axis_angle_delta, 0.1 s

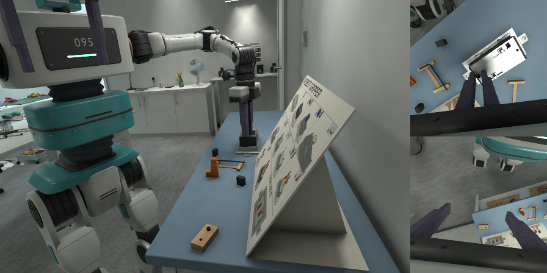R 300 -115 363, 0 0 -100, 0 100 0, 128. L 388 388 73, 0 0 -100, 3 100 0, 14. Base. Camera 811 -336 351, -62 72 -32, 78 62 -10

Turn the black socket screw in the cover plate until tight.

left position: 0.1 0.0 0.0; rotation: 0.00 0.00 1.00 29.0
base: 0.0 0.0 0.0
